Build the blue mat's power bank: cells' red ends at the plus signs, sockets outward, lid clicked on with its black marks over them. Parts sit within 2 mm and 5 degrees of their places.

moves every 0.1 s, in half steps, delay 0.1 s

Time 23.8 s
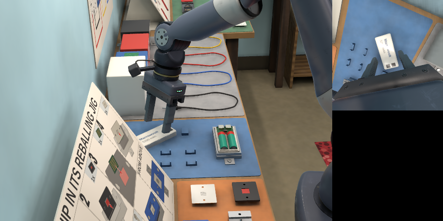C531 R486668510480597483436500577062e553560482

hold
hold
R498512497500500503500
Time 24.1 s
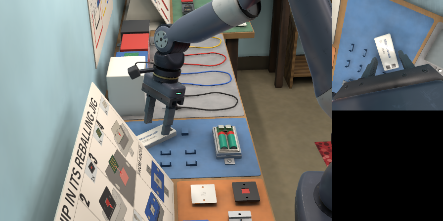C531 R486669510480597483436500577062e552561482

R495524494498500504500
R494526492
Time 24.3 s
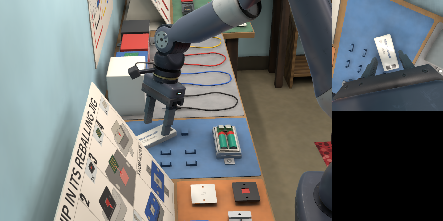C531 R486670510479596483436500577062e552561482

R495520494
R498512497
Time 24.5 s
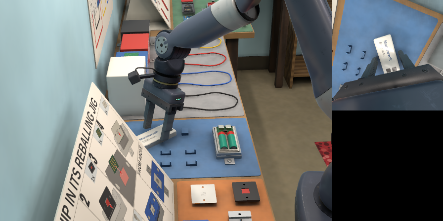C531 R485673509479596482436500577062e551562483

R500504500
hold
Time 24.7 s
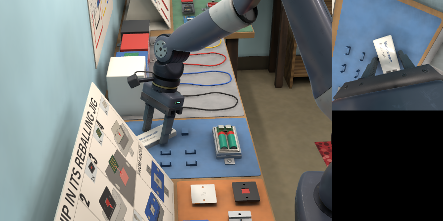C531 R485675509479596482436500577062e550563484

hold
R502498499500500500476
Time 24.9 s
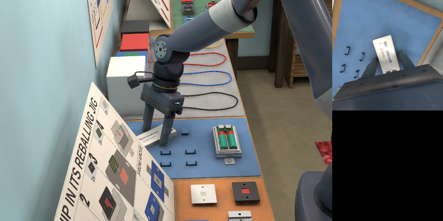C531 R485675509479596482436500577062e550563484

hold
hold
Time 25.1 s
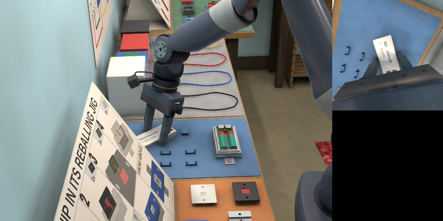C531 R485675509479596482436500577051e550563484

hold
hold
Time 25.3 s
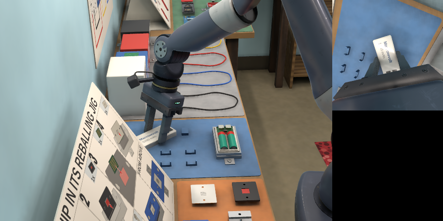C531 R485675509479596482436500577048e550563484

hold
R503486500
R503462500
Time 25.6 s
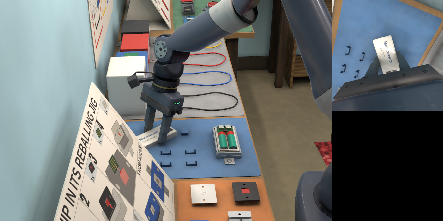C531 R485674509479596482436500577048e550563484

R516442498506492501500
R539430492514478502500
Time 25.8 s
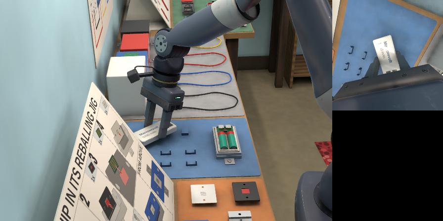C531 R485669509479596483436500577048e551561482

R562442487528468504500
R580468484546462506500
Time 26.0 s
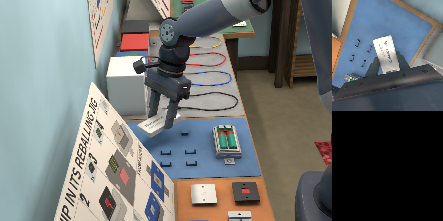C531 R491662508479597488428493569048e557557478

R590490484546454506500
R599496483534448500500
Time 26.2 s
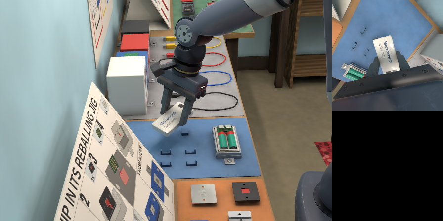C531 R500660506477597502419479555048e567552471

R595500485506448488500
R587502486475448476500
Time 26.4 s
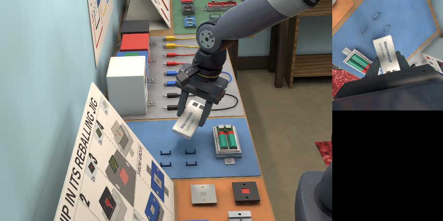C531 R511660504477597507409476535048e576549465

R577506486460452472500
R571512488460456475500
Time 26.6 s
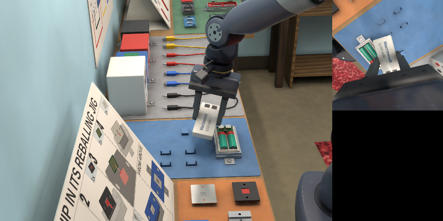C531 R520660503487599491402488519048e578548466

R555524490471466484500
R532534494484480492500
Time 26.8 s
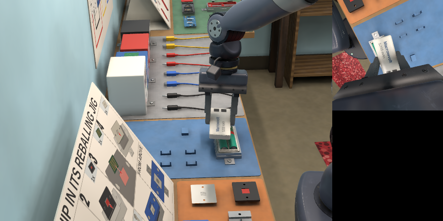C531 R527662501497597477400498504048e576549470

R515530497495490496500
R504514499
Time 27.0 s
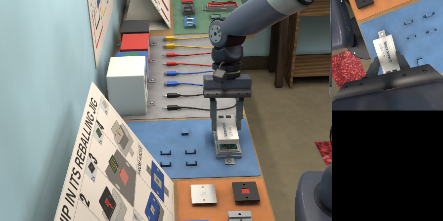C531 R530665500500596472400500498048e573551473

hold
hold
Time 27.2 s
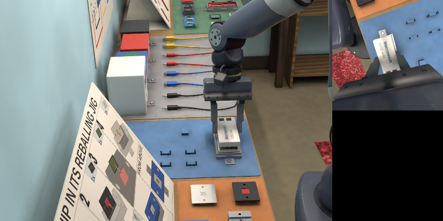C531 R530666500501596473400500497048e572551474

hold
R500502500
R500506500
R500510500
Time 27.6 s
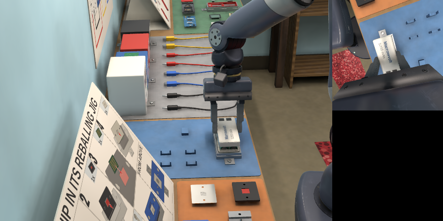C531 R530667500501596473400500497048e572551474

R500510500
R500512500
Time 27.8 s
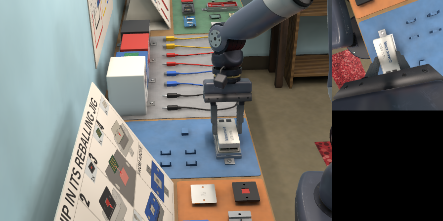C531 R530668500501596473400500498048e572551475

R500512500
R502510499
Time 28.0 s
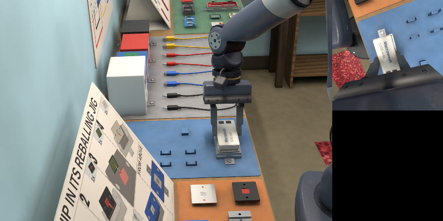C531 R530669500501596473400500498048e571552476

R502510499
R502514499
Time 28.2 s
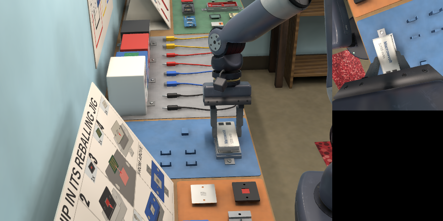C531 R530670500501596472400500498048e570552476

R500514500
R500516500
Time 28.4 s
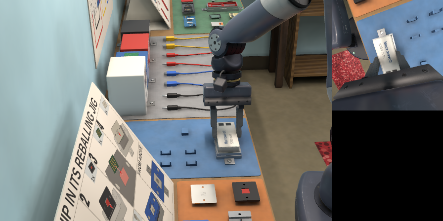C531 R530670500501596472400500498048e570552477

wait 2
R502506499
R502498499
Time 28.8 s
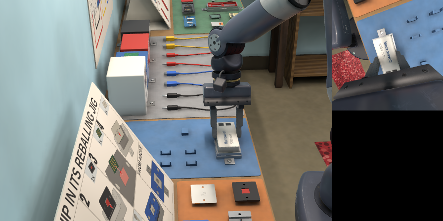C531 R530670500501596472400500498048e570552477

R502496499
hold
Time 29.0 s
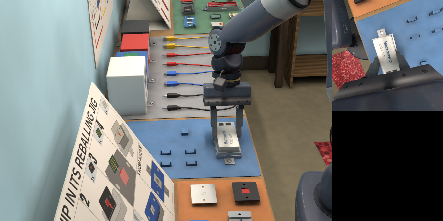C531 R530670500500596472400500498048e570552476

hold
hold
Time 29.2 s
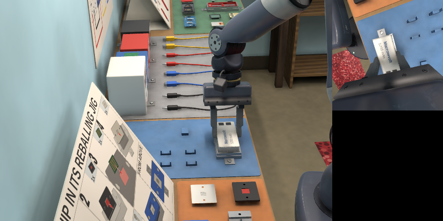C531 R530670500500596473400500498048e571552476

R500502500
R500504500
hold
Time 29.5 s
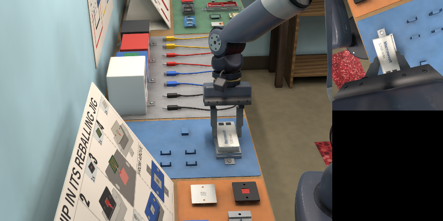C531 R530670500501596473400500498048e571552476

hold
R501502502503500500517
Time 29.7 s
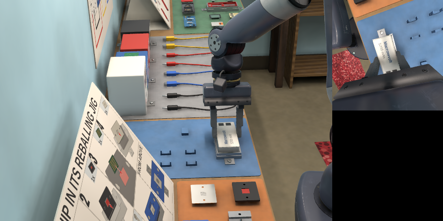C531 R530670500501596472400500498048e570552476

hold
hold
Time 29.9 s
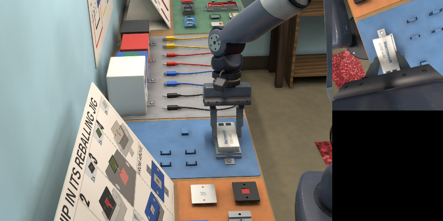C531 R530670500501596472400500498052e570552476

hold
hold
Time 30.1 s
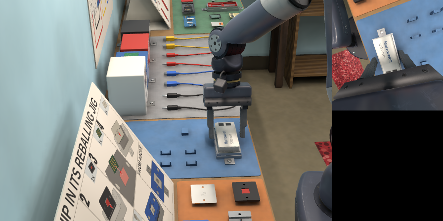C531 R530670500501596473400500497065e570552476

R500488503
R500470507
